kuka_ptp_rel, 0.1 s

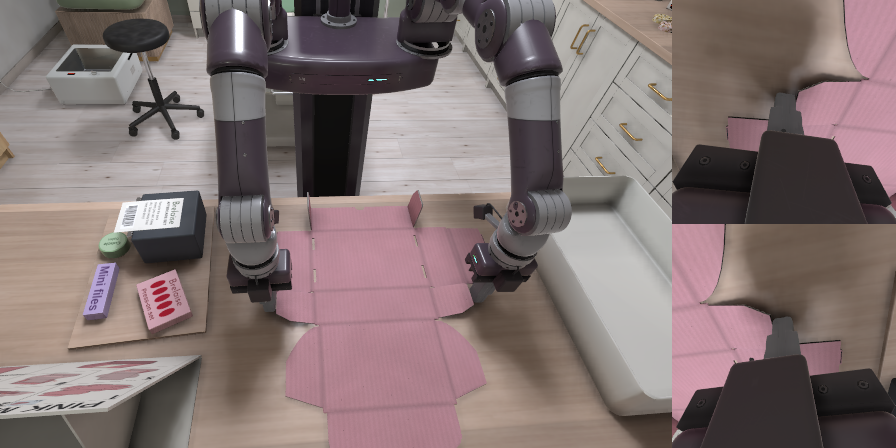R joints -1 66 12 57 4 44 -2, 587 -167 844, 1 5 -100, 0 -100 -5, 0. L joints 5 66 15 52 4 47 -8, 589 219 843, 0 -5 -100, -1 -100 5, 0. Torso joints 753. Base. Camera 927 -103 1446, -65 9 -76, 8 100 5

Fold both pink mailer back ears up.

R: PTP_REL {A1 -0.35, A2 -0.16, A3 -0.01, A4 0.06, A5 -0.01, A6 0.08, A7 0.37}
L: PTP_REL {A1 -0.40, A2 -0.29, A3 0.07, A4 0.20, A5 0.00, A6 -0.02, A7 0.40}
